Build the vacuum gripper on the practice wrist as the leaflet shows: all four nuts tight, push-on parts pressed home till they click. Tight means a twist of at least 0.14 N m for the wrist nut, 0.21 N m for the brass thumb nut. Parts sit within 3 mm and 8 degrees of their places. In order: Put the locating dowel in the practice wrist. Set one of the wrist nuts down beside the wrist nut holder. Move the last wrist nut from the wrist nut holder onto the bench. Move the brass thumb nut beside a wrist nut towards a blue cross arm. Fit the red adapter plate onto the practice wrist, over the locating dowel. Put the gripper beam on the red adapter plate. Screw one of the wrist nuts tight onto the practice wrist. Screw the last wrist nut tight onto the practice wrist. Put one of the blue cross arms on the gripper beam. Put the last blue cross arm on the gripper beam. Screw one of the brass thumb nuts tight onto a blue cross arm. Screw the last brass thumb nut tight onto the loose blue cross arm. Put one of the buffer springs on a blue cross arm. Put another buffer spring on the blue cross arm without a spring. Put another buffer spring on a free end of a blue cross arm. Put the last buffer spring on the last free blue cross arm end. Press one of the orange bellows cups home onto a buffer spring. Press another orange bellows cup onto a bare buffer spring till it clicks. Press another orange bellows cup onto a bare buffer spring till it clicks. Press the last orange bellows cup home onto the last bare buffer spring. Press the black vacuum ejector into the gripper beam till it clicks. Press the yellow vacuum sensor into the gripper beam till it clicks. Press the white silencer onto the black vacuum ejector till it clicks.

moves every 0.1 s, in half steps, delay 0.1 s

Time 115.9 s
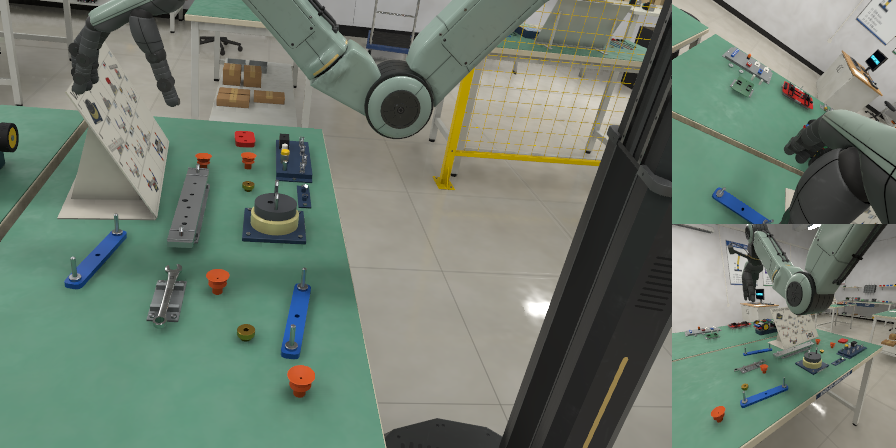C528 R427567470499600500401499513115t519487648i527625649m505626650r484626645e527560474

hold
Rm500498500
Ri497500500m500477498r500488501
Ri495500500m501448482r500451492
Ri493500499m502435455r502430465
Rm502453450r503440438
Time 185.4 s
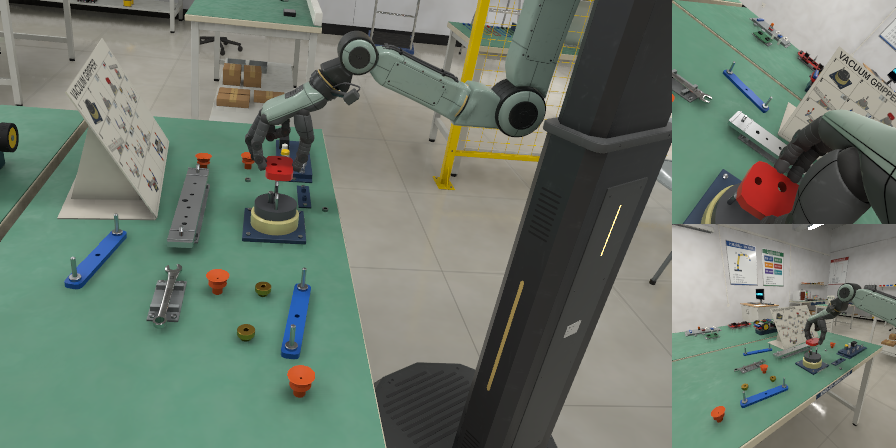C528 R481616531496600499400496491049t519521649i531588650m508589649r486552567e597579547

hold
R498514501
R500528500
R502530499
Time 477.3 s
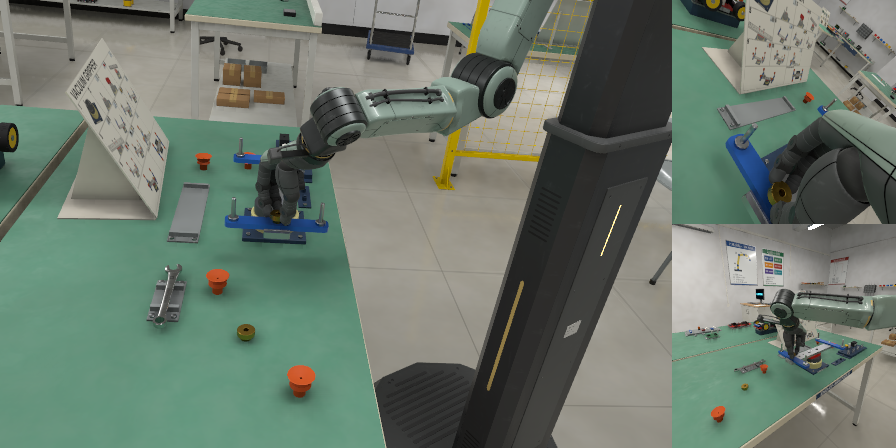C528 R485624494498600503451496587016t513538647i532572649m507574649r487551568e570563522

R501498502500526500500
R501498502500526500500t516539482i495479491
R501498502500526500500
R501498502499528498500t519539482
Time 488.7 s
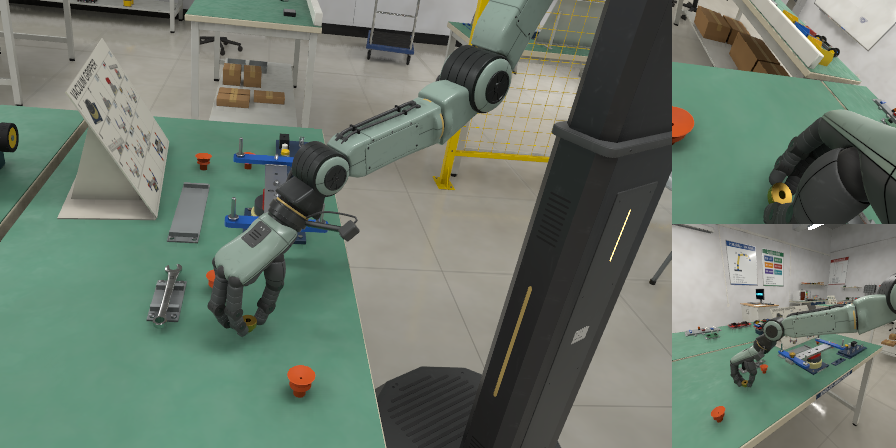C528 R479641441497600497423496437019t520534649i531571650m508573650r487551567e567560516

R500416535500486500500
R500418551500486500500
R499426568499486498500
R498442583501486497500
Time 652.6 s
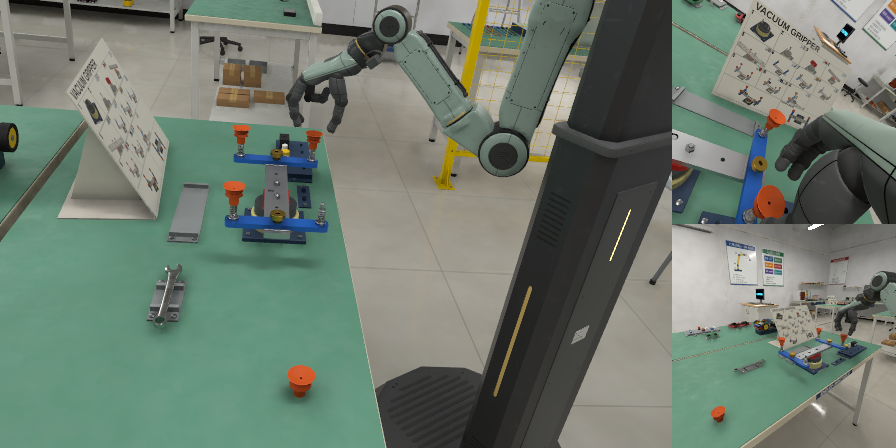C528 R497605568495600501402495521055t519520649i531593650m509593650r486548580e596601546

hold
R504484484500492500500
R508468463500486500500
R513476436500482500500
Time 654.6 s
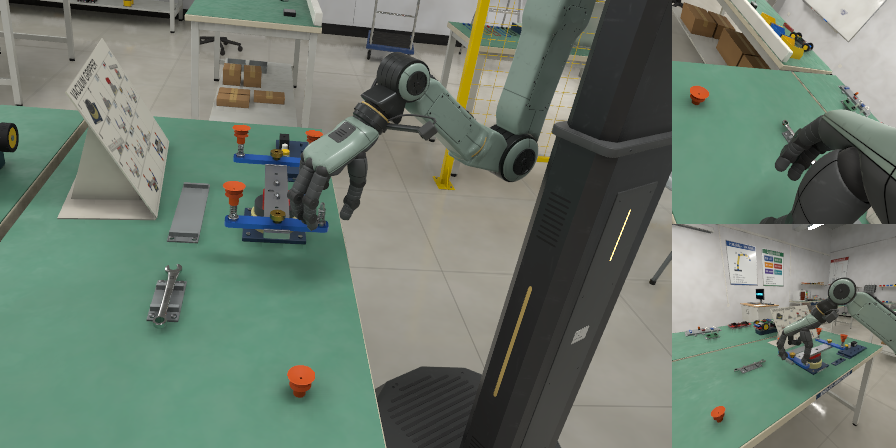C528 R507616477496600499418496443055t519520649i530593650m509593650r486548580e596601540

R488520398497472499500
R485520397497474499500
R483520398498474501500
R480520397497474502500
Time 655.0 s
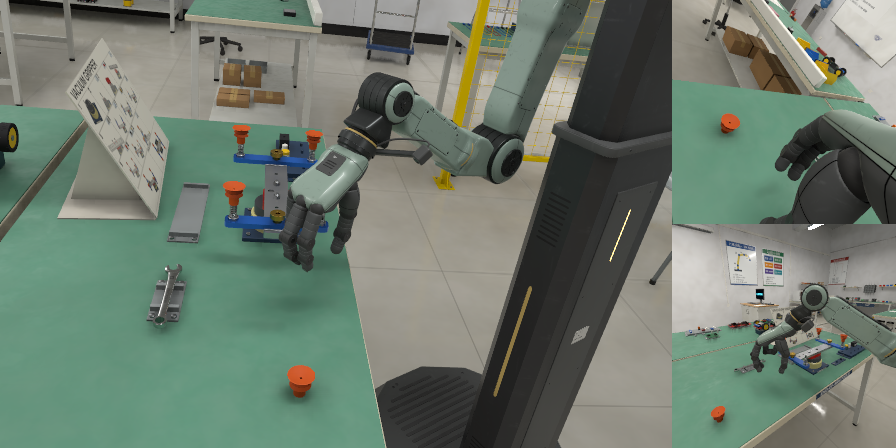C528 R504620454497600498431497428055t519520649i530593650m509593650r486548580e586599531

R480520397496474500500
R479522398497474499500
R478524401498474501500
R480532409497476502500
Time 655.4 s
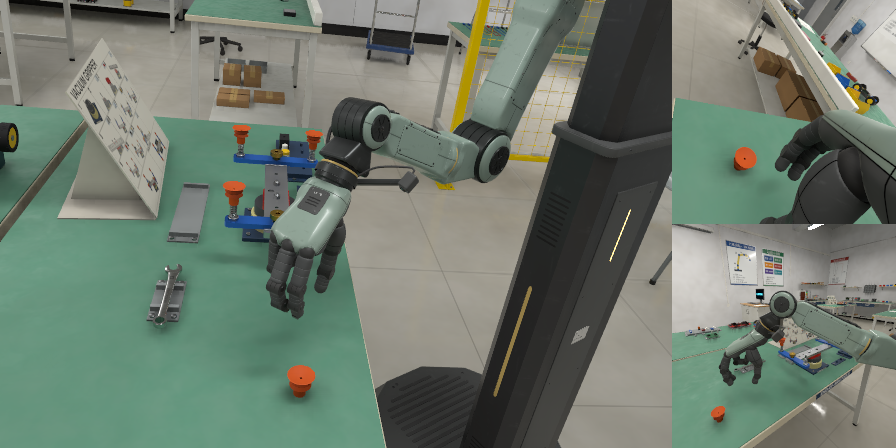C528 R501625431498600497447497415055t519520649i530593650m509593650r486548580e575594519

R481538422497478502500
R488540449498482501500
R492536475497488499500
R495522491
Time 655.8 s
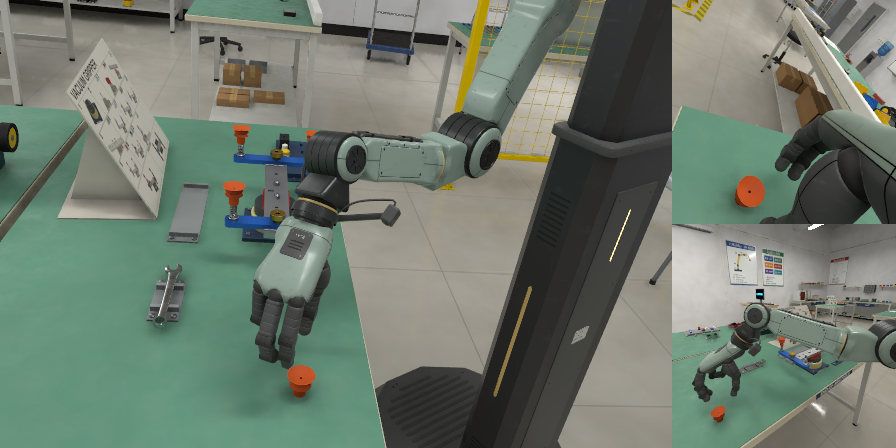C528 R498633417499600497461497408055t519520649i530593650m509593650r486548580e567587508

R497506499497500502500
hold
hold
R515510493
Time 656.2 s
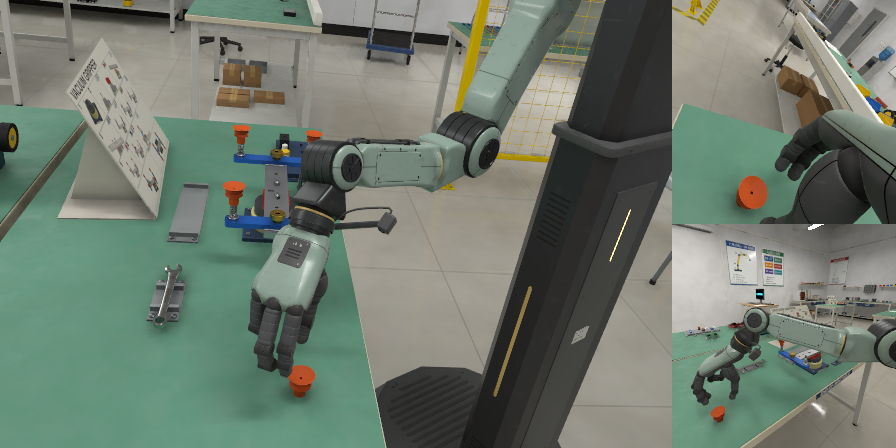C528 R497635416498600496462495408055t519520649i530593650m509593650r486548580e566587508

R528522488
R523530488
R515532493
R506532499
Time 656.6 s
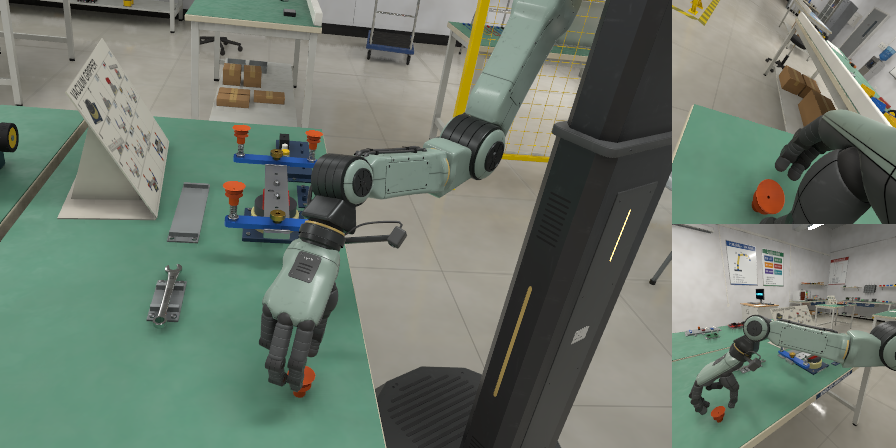C528 R502640414498600496462495408055t519520649i530593650m509593650r486548580e569588508

R500528500
R500516500
R500504500
hold
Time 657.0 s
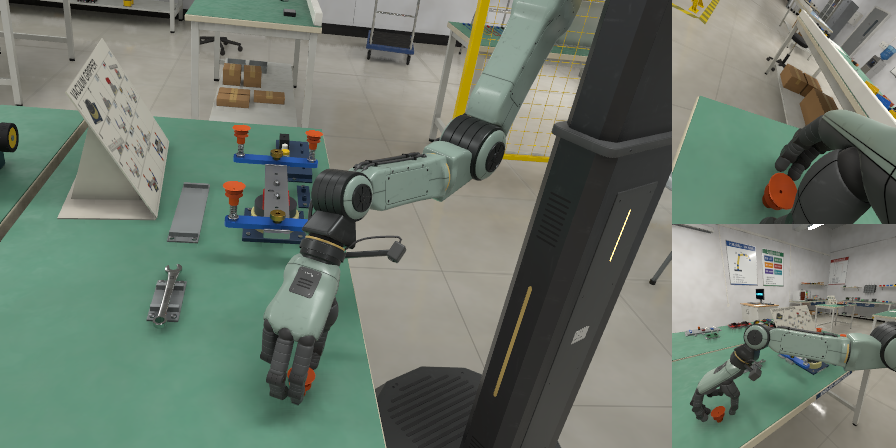C528 R502645414498600496462495408055t519520649i530593650m509593650r486548580e569588508

hold
Rt500503500i500496499m500497500
Rt500505500i500494499m500495500
hold
Rt500504500i500496500m500495500
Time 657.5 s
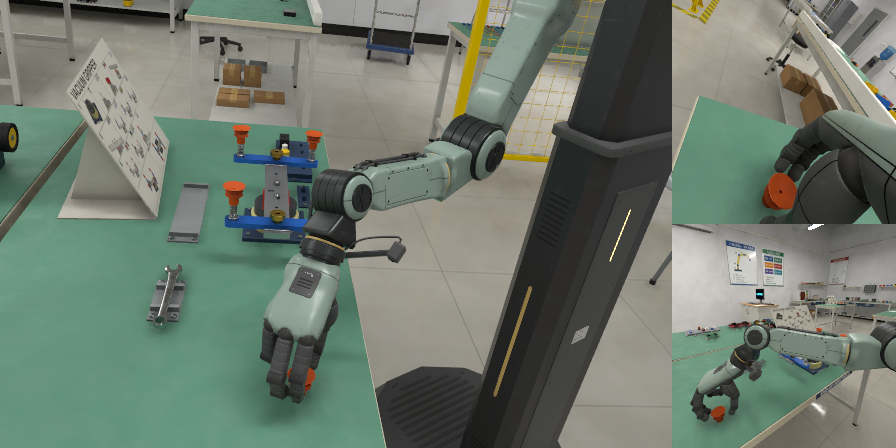C528 R502645414498600496462495408047t519523649i530589650m509590650r486548580e569588508

Rt500504500i500497500m500496500
Rt500504500i500497500m500496500
Rt500504500i500496500m500496500
Rt500504500m500496500
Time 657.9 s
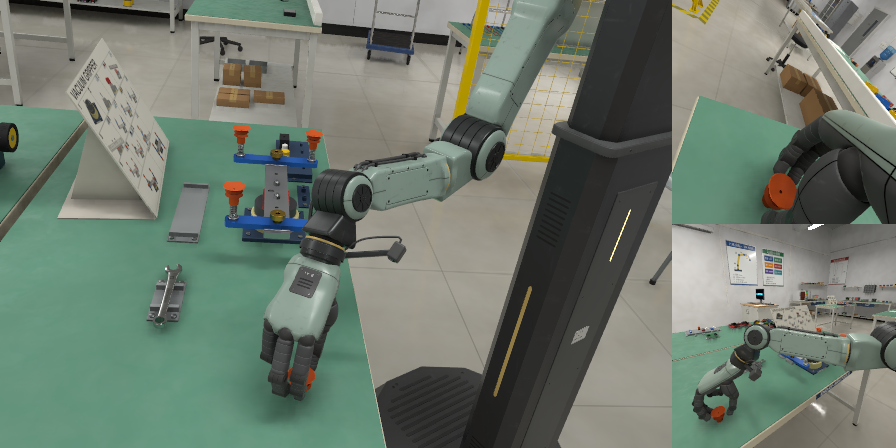C528 R502645414498600496462495408039t520527649i530585649m509585649r486548580e569588508

Rt500504500i500497500m500496500
Rt500504500i500496500m500496500
Rt500505500m500496500
Rt500505500i500496500m500496500
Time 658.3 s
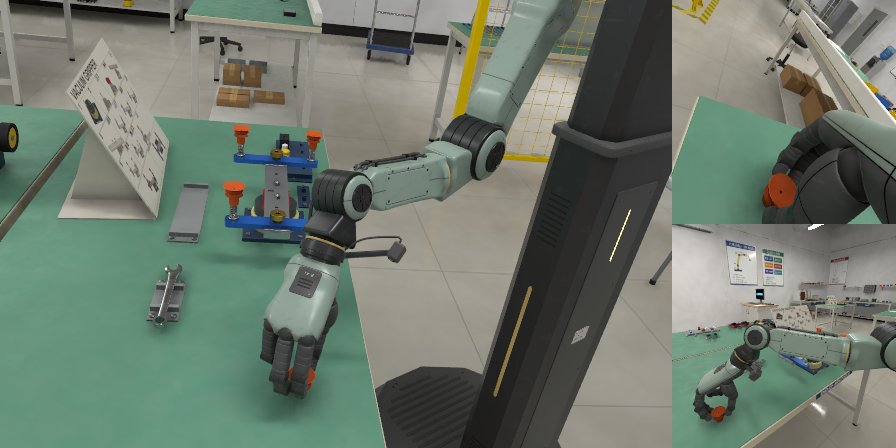C528 R502645414498600496462495408029t520532649i530580650m508580650r486548580e569588508

Rt499500500i500501500m500499500
Rt500503499i500499500r500500499
Rt500507498i500498499m499498499r500500497
Rt501510497i500496499m499496498r500500496
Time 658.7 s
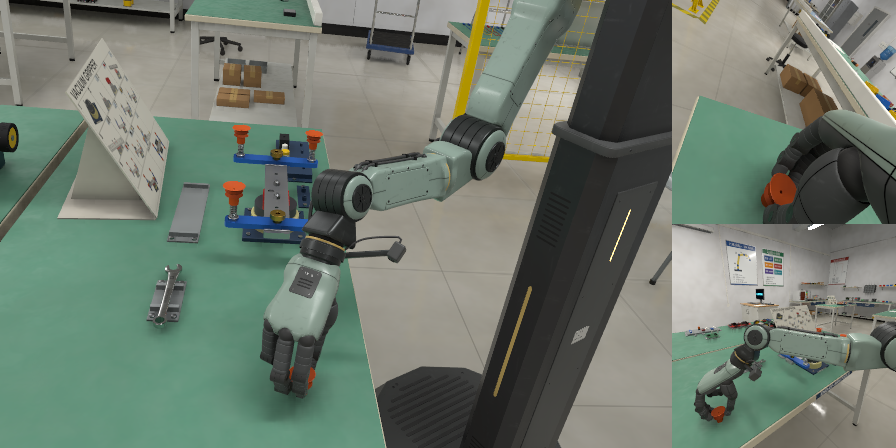C528 R502645414498600496462495408026t520534649i531580650m508579650r486548579e569588508

R500496500
R501488502i499495499m500495498r500500497
R501486502r500500497
Rm500496499r500500497
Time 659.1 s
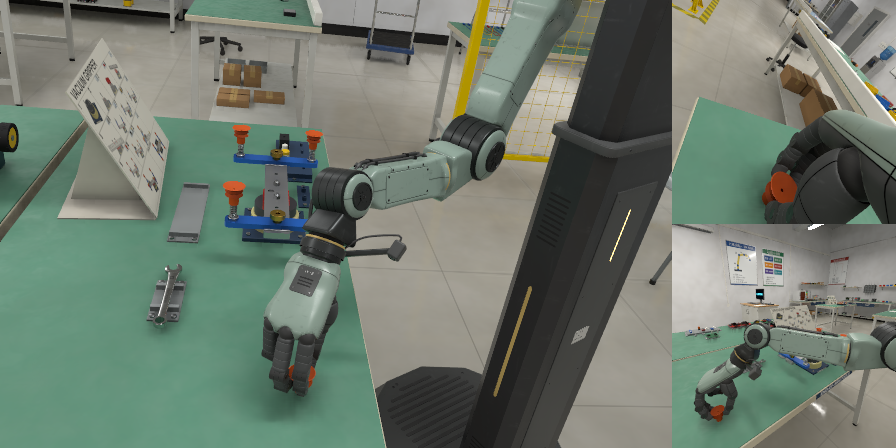C528 R502644414498600496462495408023t520536648i531579649m508577649r486549576e569588508

Rr500501497
Rr500501497
hold
R500494512500504500500t500507499r500501497
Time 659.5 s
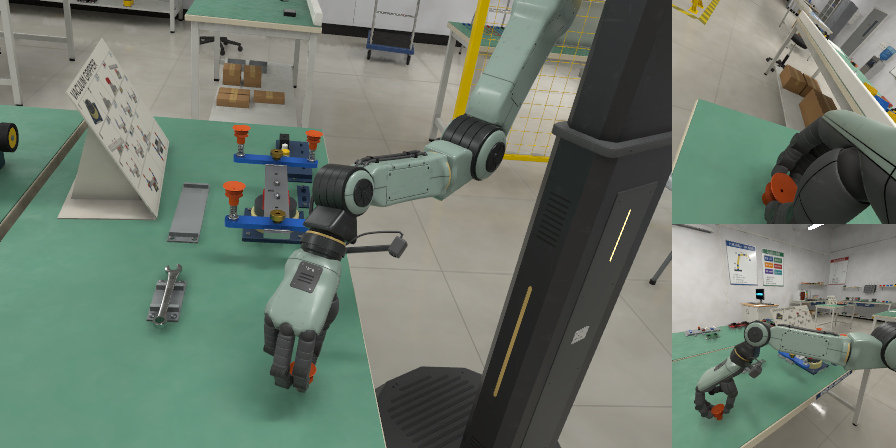C528 R502643414498600496462495408022t520536648i530578649m508576649r486549572e569589508

R502484534500508500500
R503472559498514501500
R506464580499518503500m500496499r500501498
R506458592501522502500
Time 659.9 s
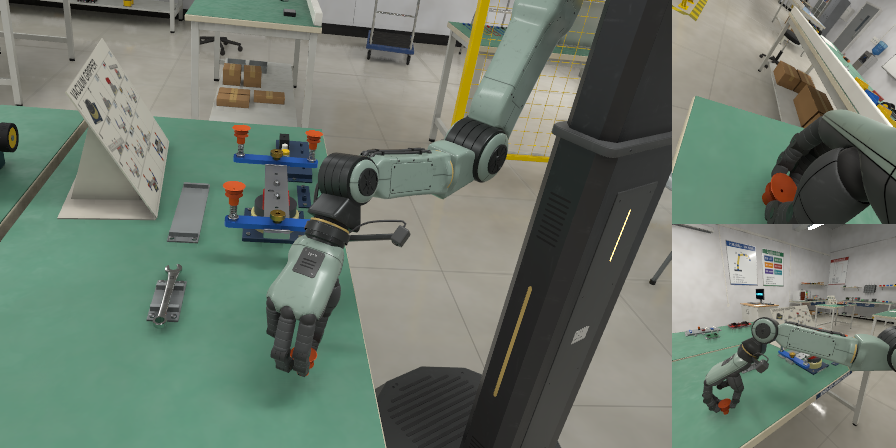C528 R502638423497600495455494411021t520537648i530578649m508576649r486550569e575593517

R506456595503522501500
R504458596503522501500
R504458596503524501500
R504456596503524501500
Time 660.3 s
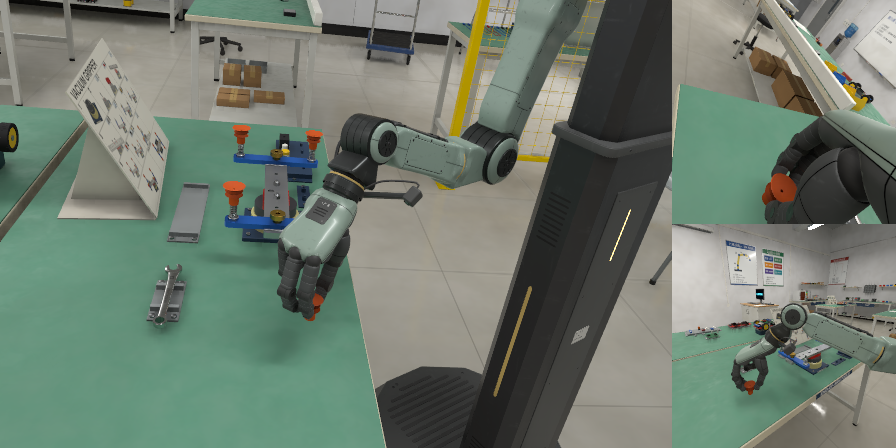C528 R503629445495600496440493420021t520537648i530577649m508576649r486551567e584598528

R504456596503522501500
R506458595503522501500
R504458596503524501500
R504456596503524501500
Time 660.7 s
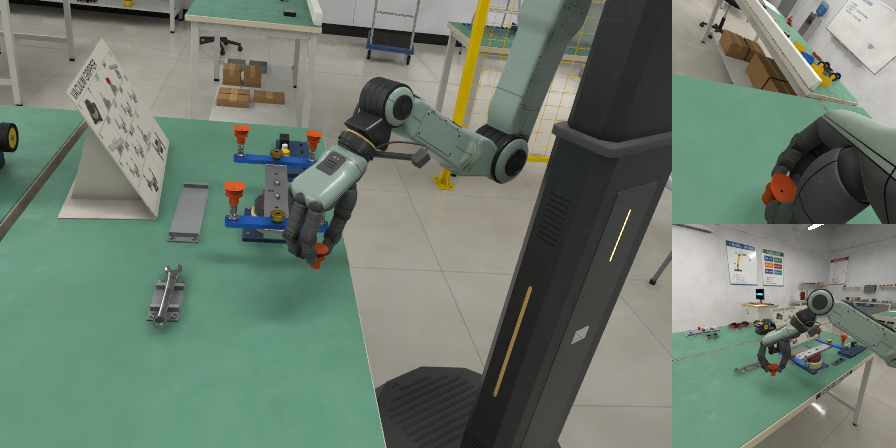C528 R504620463493600497429492430021t520537648i530577649m508576649r486551567e590600535

R504456596503524501500
R504460593503522501500
R504464588503520501500
R503476575504518500500
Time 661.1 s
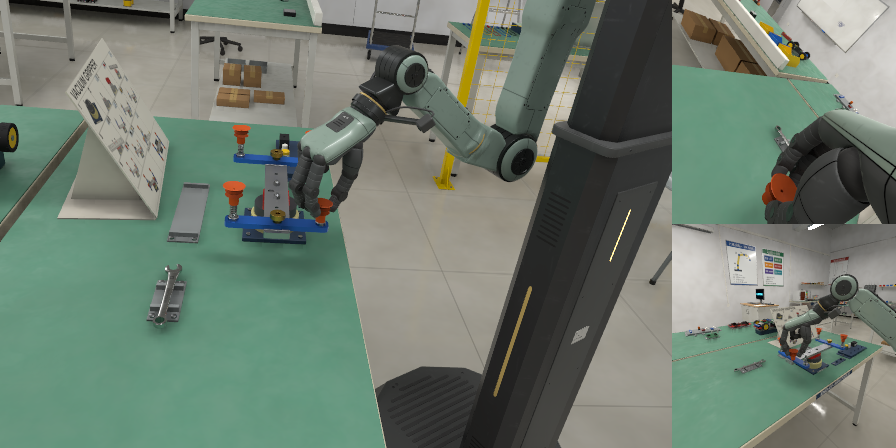C528 R505609487491600498416492446021t520537648i530577649m508576649r486551567e598601541

R502496555503514498500
R500504531502508499500
R498504513
hold
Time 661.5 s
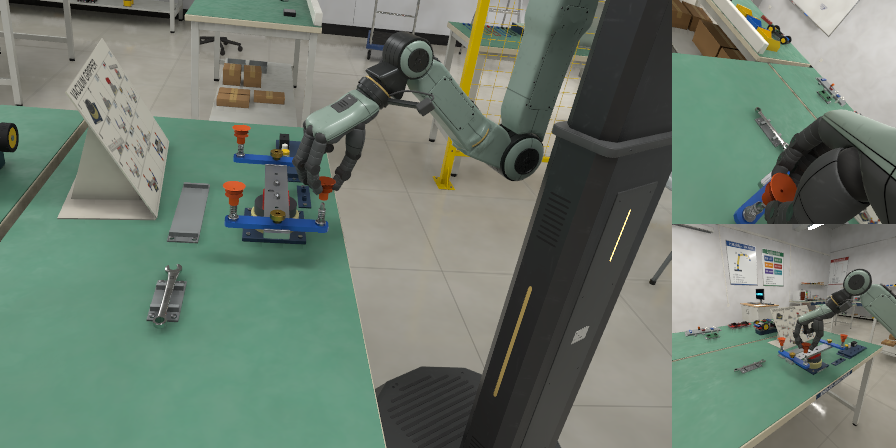C528 R505608497491600500412492453021t520536648i530577649m508576649r486551567e600601542

hold
hold
R502508499504502500500
R502516499t500509498i499495499
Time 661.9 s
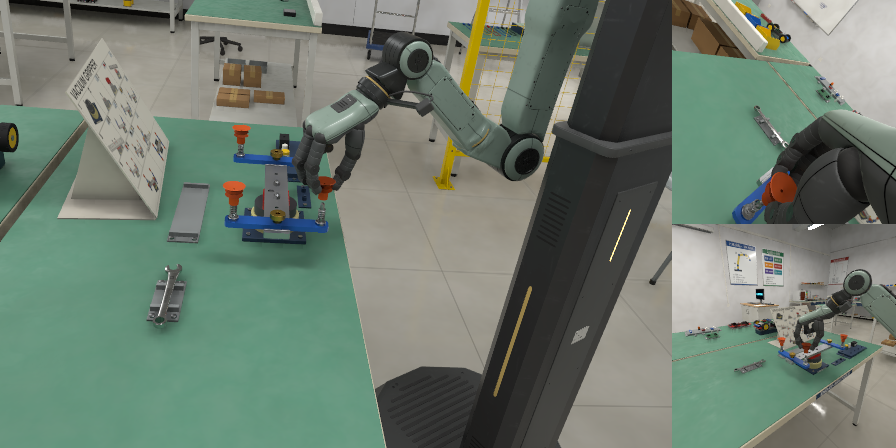C528 R505608497491600500412492453023t519536648i530578649m508576649r486551567e600601542

R502518499502500499500
R500516500
hold
R500502500
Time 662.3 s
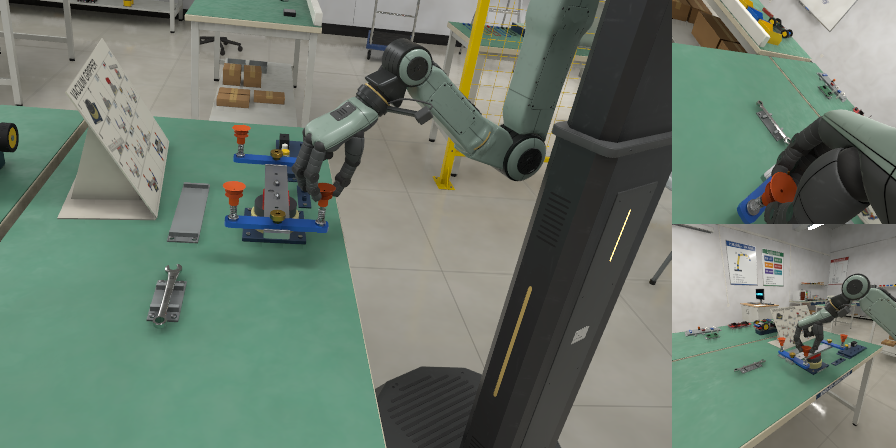C528 R505612497492600502412494454023t519535649i530578650m508577649r486551567e601601543

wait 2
Rt501519495i499490498m500491497r500500502
R500500500t503531488i498484495m500485494
R500506500t504538484i497480493m499482492r500500501
R500512500t504538484i497480493m499481492
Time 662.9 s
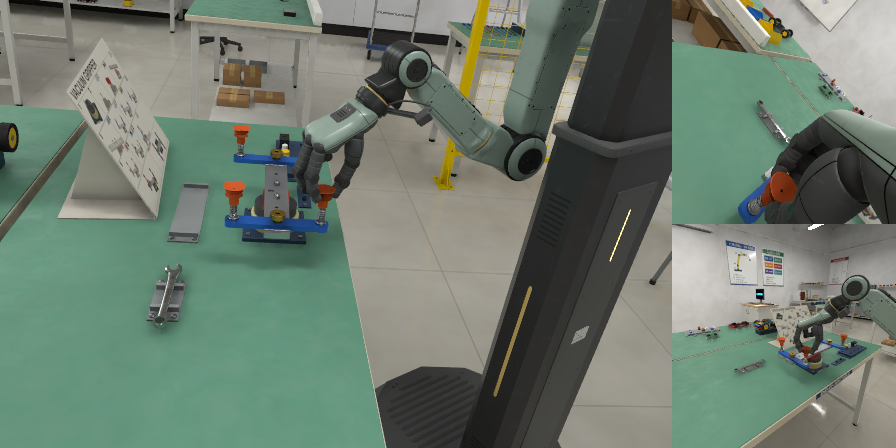C528 R505612497492600502412494454022t519536648i531578650m508576649r486551569e602601543

R500516500i497479493r500500499
R500516500
R500522500m500482492
R500528500
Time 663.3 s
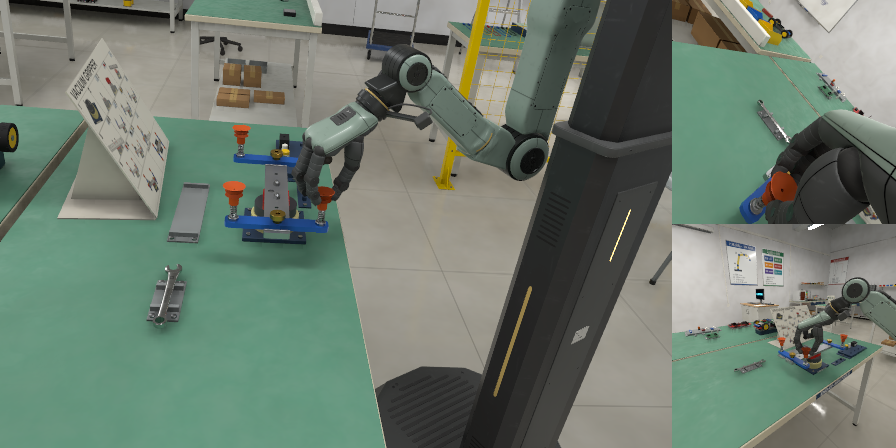C528 R505613497491600502412493454020t519537648i531577650m507576649r486551568e603601544

R500528500t505538484i497481494
R500526500
R500518500
R500508500
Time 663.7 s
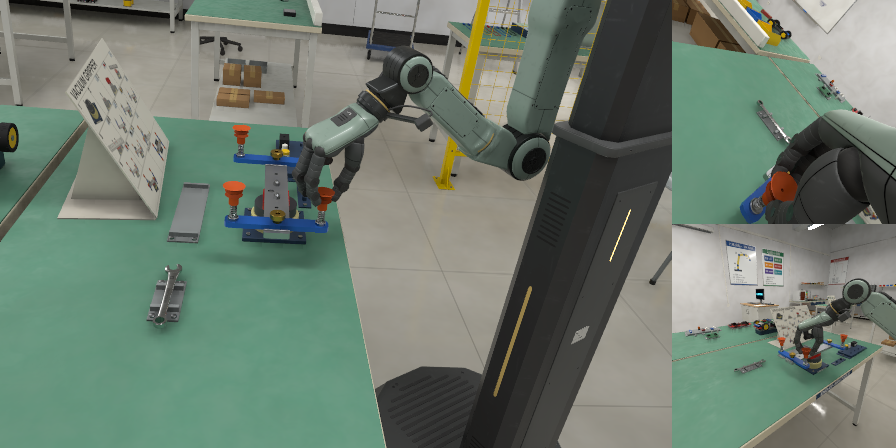C528 R505614497491600502412492454020t519537648i530578650m508576649r486551568e603601544

R500500500
R500494500
R500492500
hold
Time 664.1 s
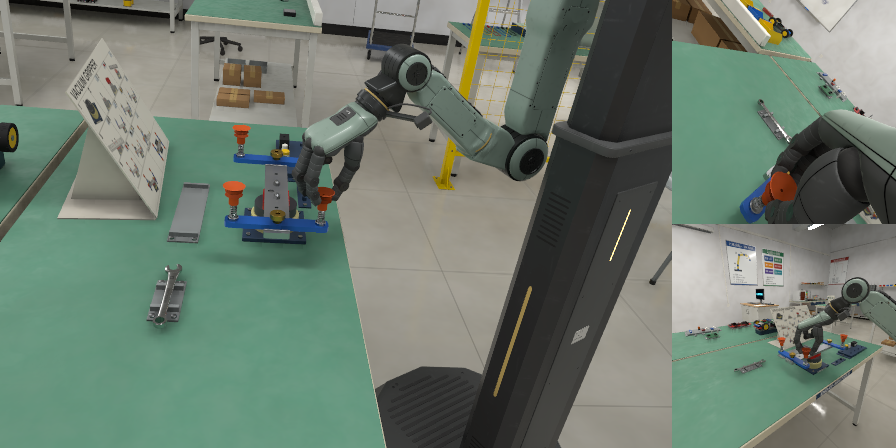C528 R505613497492600502412494454021t520537648i530578650m508576649r486551568e602601543

hold
Rt502520493i499490497m500491496
Rt499500500i500499500m500499500
Rt500499500i500501500m500501500
hold
Rt500501500i499501500m500501500
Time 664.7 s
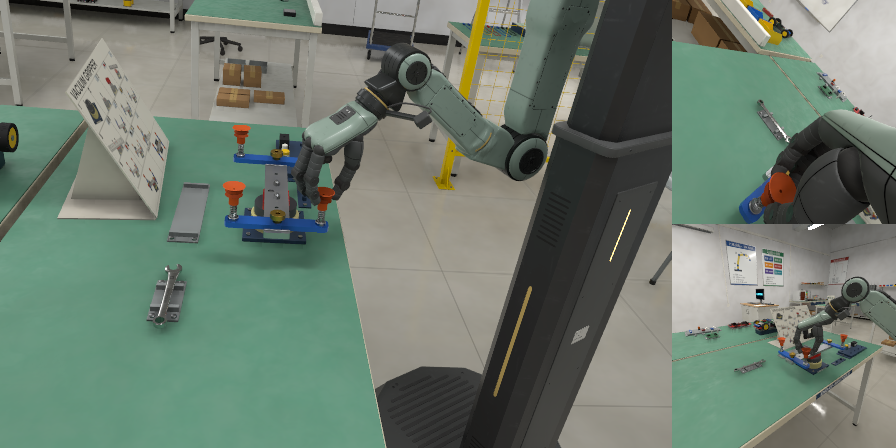C528 R505613497492600502412494454026t519534649i531579650m508577650r486551568e602601543

Rt500500499m500501499
Rt500497499i499504499m500504499r500500501
Rt500492499i500509499m500509499r500498505
Rt500487500i500513499m500513500r500497508
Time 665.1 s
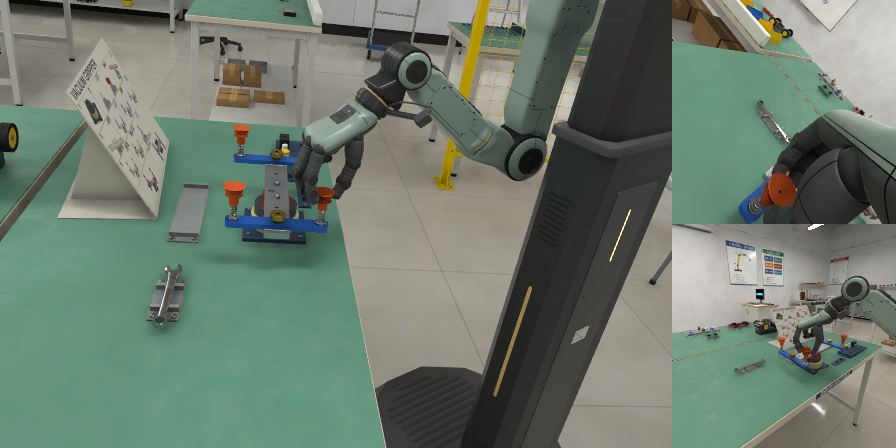C528 R505613497492600502412494454031t519532648i530582650m508581649r486551568e602601543

Rt500488500i501512500m500514500r500498508
Ri500505500m500507500r500499506
Rt500498500i500500501m500501500r500500504
R500492500
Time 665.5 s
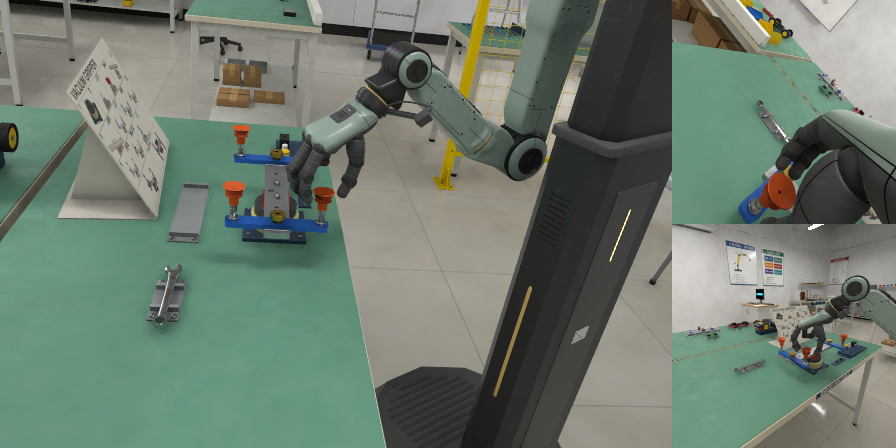C528 R505612497492600502412494454056t519519648i531594650m508594649r486548578e602601543

R500478500
R500470500i500499500
R500470500
R500478500
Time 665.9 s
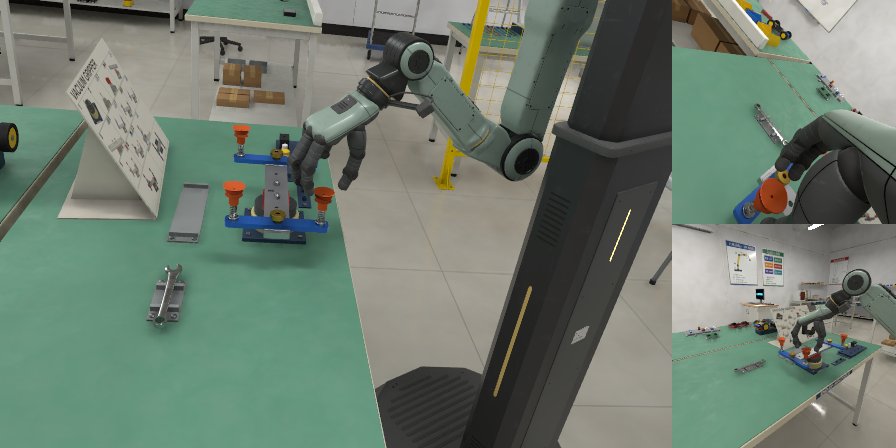C528 R505607497492600502412494454054t519520648i530593650m508593649r486548579e599601542

R500490500
hold
hold
R498482515500502500500t500501501i500498500m500499501
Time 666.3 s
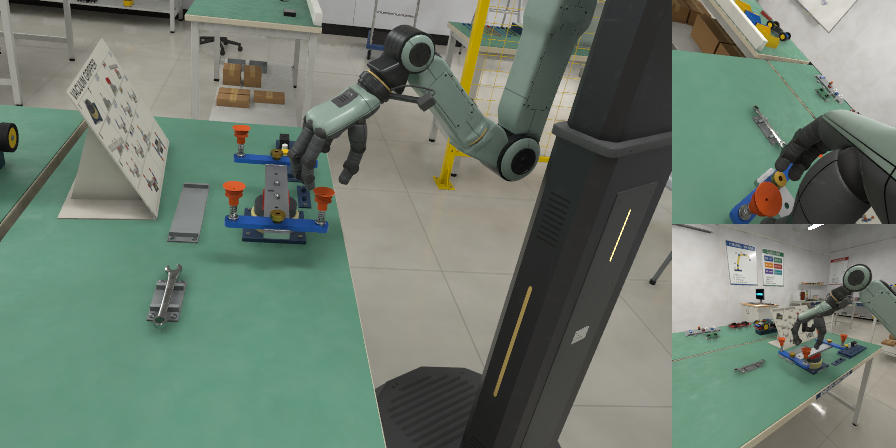C528 R505605497492600502412494454054t519520648i530593650m508593649r486548579e598601541

R494464536500504500500t500504501i500494500m500496501
R489468563500506500500m500495500
R483482587499506498500t500505500m500495500
R482494602499506498500t501510498i500495499m500495498r500500499
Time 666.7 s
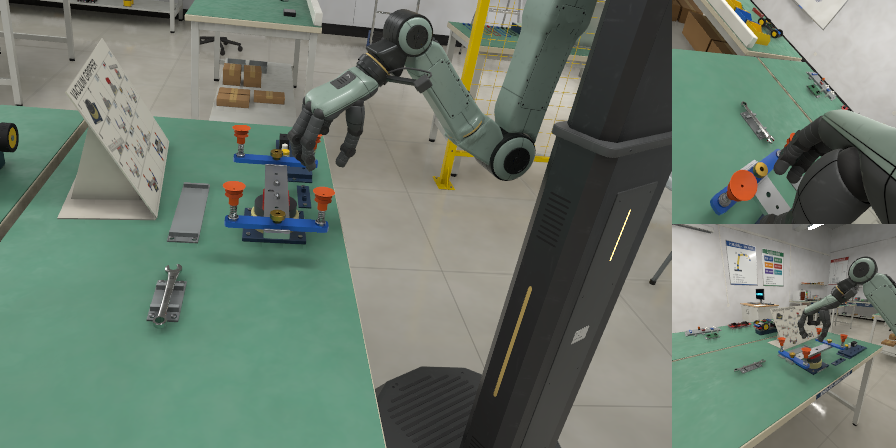C528 R502599510492600502410494457045t519524649i530587650m508588650r486548579e595600542

R481502605500508500500t500501500i500499500m500499500r500500501
R481506605502508499500t500499500
R481506605502508499500m500501501r500500501
R480506603502508499500t500499500i500501500
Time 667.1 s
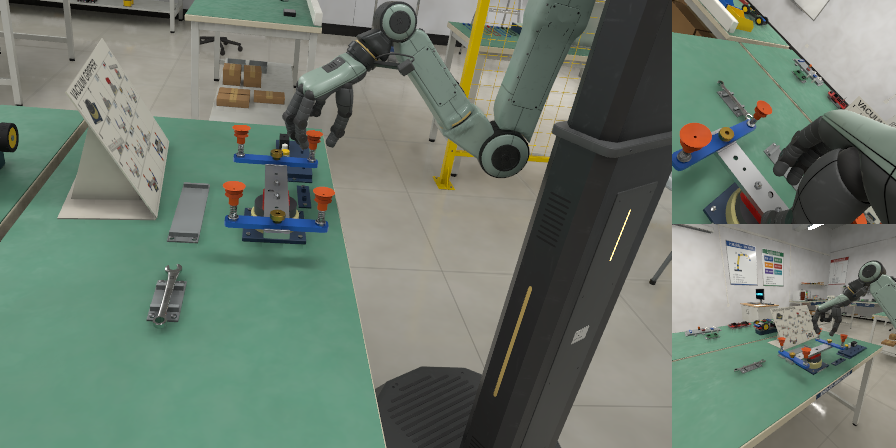C528 R498600534493600501408494462042t519526649i530586650m508587650r486548580e593600544

R481506605502508499500
R481506605500508500500
R481506605500508500500
R481506605502508499500
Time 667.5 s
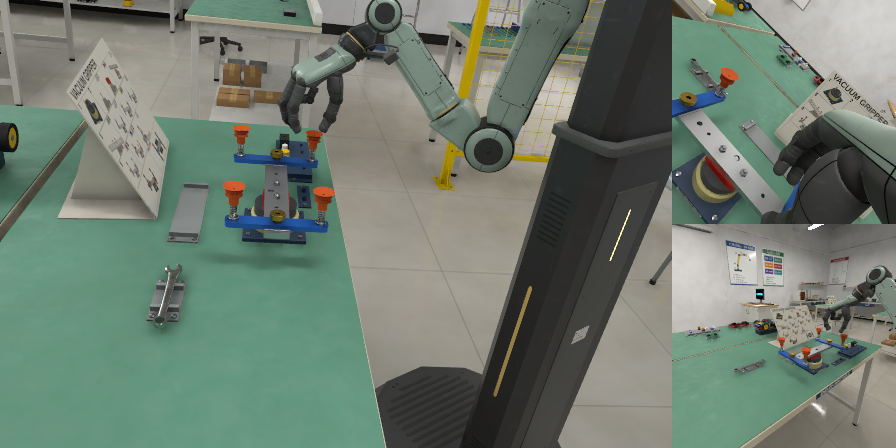C528 R494601554493600501406494467042t519525649i530586650m508587650r486548580e589600548

R481508605502508499500
R478506604502508499500
R480504603500506500500
R481506605500506500500
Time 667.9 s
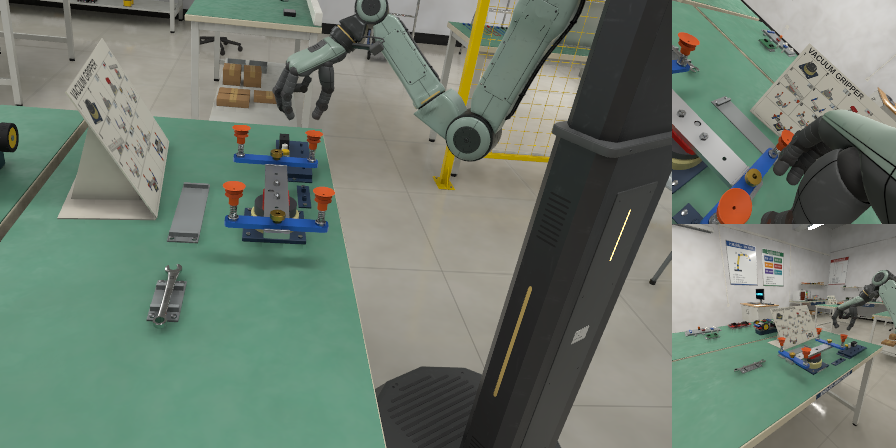C528 R489603578494600501404495472042t519525649i530586650m508587650r486548580e582598555

R481506605502508499500
R481506605502508499500
R482508602500508500500
R482512602500508500500
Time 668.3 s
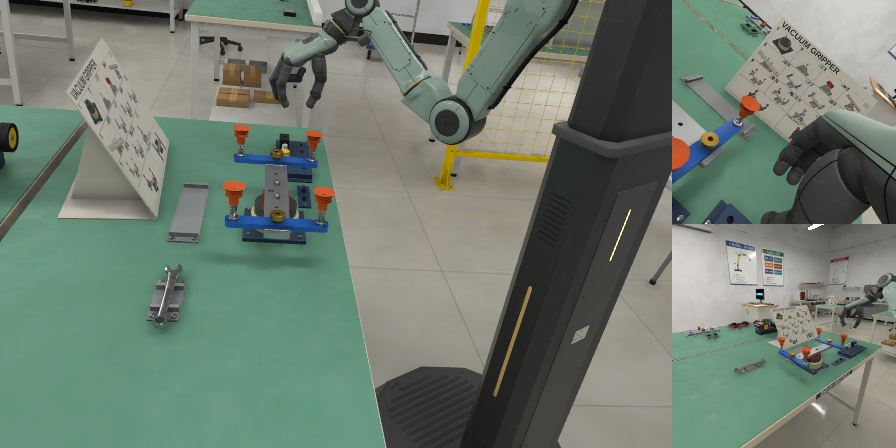C528 R484605604495600500403495478042t519525649i530586650m508587650r486548580e572593569

R480516603503508501500
R481524600503508501500
R482534595500508500500
R483550587500508500500
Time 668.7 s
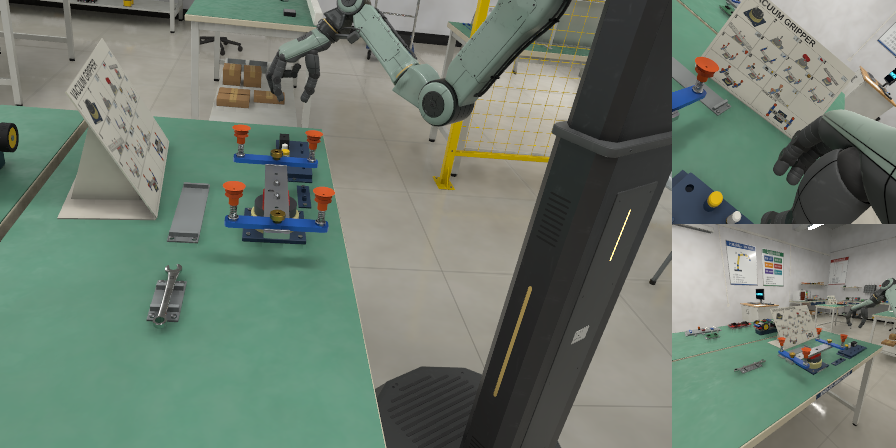C528 R480609624495600500402495483042t519525649i530586650m508587650r486548580e568589578

R484564578503508501500
R489576556503508501500
R493580535501508502500
R496568516501506502500
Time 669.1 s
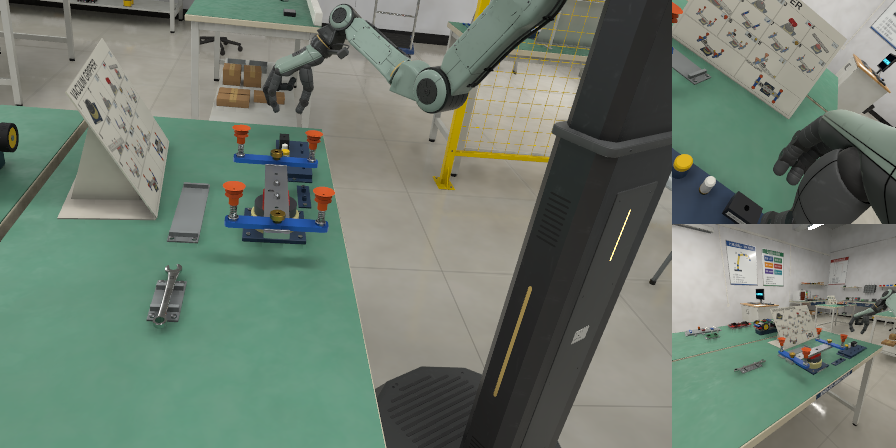C528 R477626640496600499401496489042t519525649i530586650m508587650r486548580e566584586

R497548507503504501500
R498524501
hold
hold
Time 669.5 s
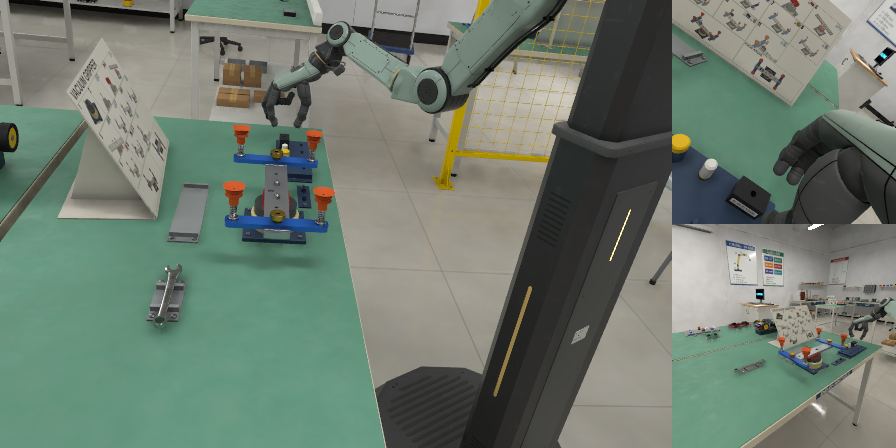C528 R477633641496600500401496491042t519525649i530586650m508587650r486548580e566584585

hold
hold
R500514484
R501526471498500501500
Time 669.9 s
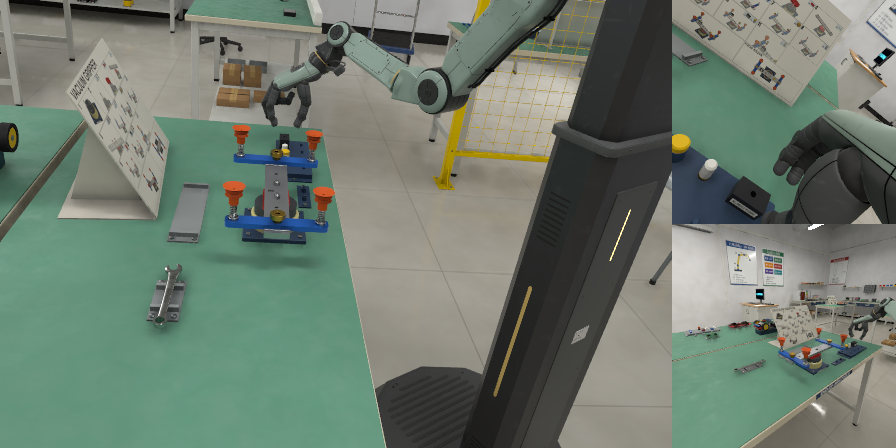C528 R477633640495600500401495491042t519525649i530586650m508587650r486548580e566585585

R503532475
R502532487
R501532495
R499528498
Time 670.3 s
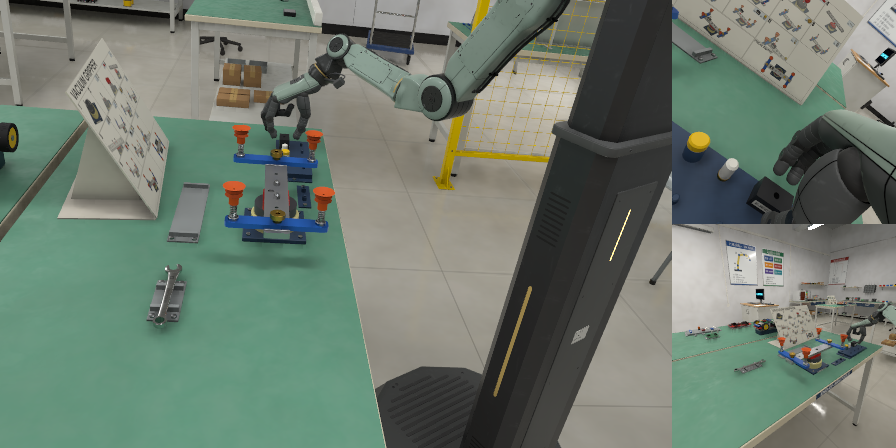C528 R478641636495600499401495491042t519525649i530586650m508587650r486548580e568587581

R500516500501500502500
hold
hold
hold
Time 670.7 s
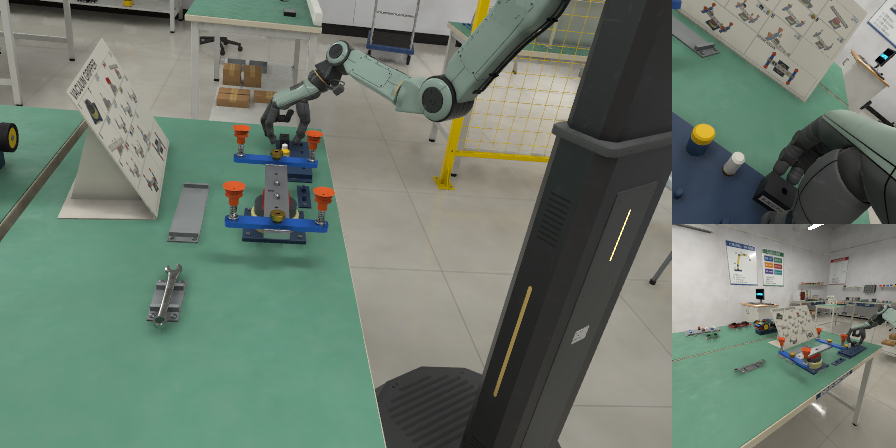C528 R478643636495600500401495491042t519525649i530586650m508587650r486548580e569587581

Rt500502500i500498500m500498500
Rt500505500i500495500m500495500
Rt500505500i500495500m500495500
Rt500505500i500495500m500495500
Rt500504500i500495500m500495500
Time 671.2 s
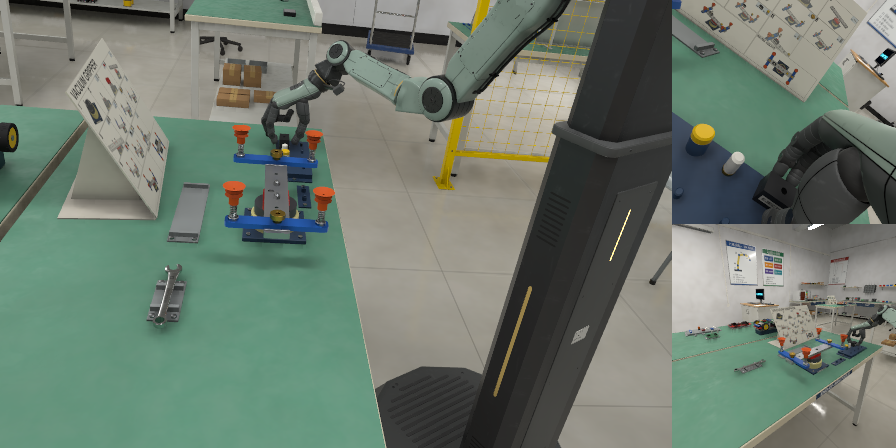C528 R478643636495600500401495491034t520529649i530582650m508583650r486548580e569587581

Rt500504500i500495500m500495500
Rt500504500i500494500m500494500
Rt500504500i500494500m500494500
Rt500501500i500499500m500499500
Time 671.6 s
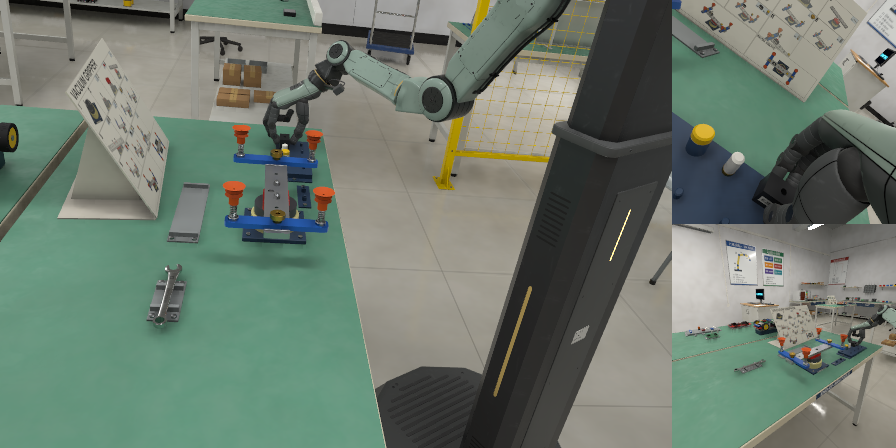C528 R477643636495600500401495491024t520534649i531577650m508577650r486548580e569587581

Rt501515496i499493498m500494497r500500498
Rt503530489i498486494m499487493r500500496
Rt504539483i497480492m499482490
R500498500t504537484m499482491r500500496
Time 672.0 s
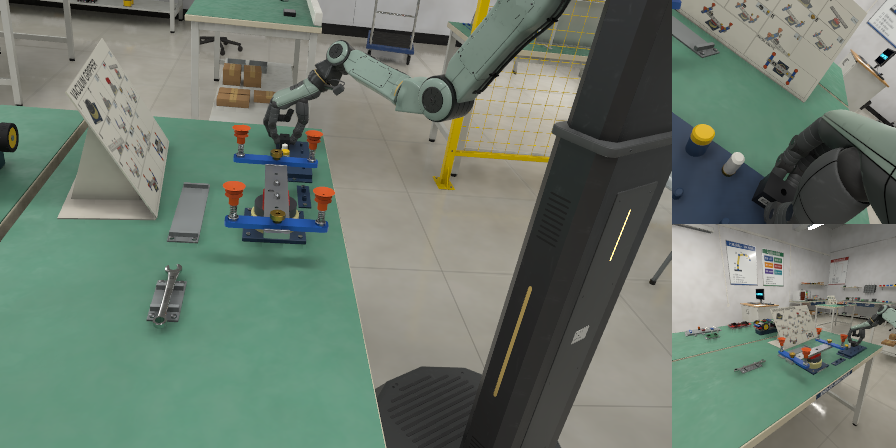C528 R477643636495600500401495491021t520536648i531575650m508575650r486548578e569587581

R500490500t504538484i497479493m499481492r500500497
R500482500t504537484r500500497
R500480500r500501497
R500482500
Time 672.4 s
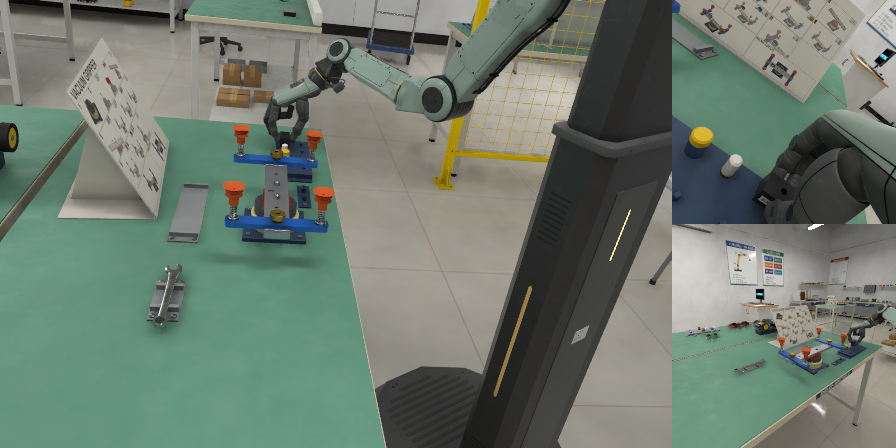C528 R478641636495600500401494491020t520537648i530575650m508575650r486548574e569587581

Ri497479492r500501497
hold
Rr500501497
R500498500
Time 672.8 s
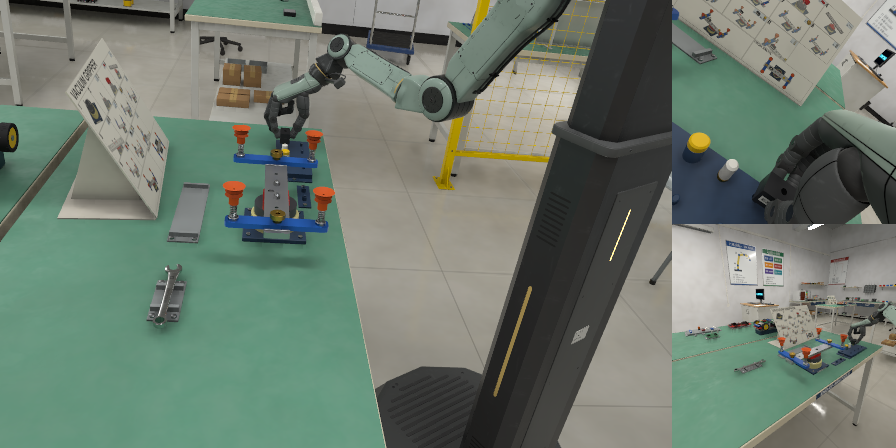C528 R478639636495600500401495491019t520537648i530575650m508575650r486550570e569587581

R500494500
R501474497r500501499
R499450491
R500428477500498500500
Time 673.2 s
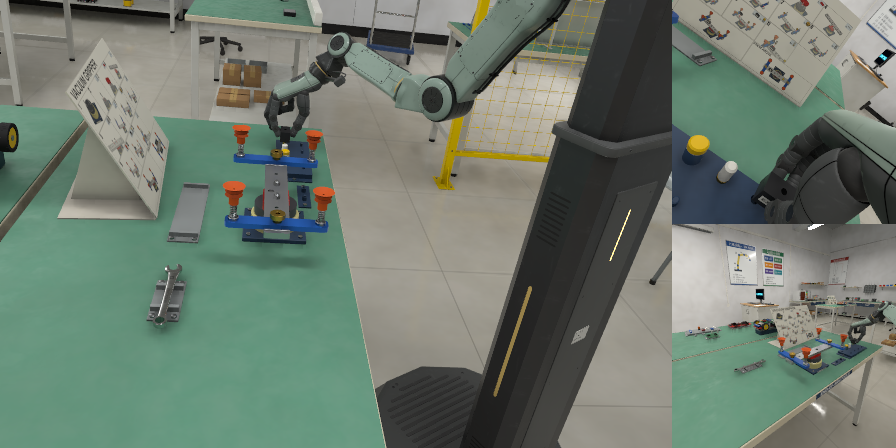C528 R477635635494600500401494491019t520537648i530575650m507575650r486551568e569588581

R501418460
R502424438
R503436419
R504450409
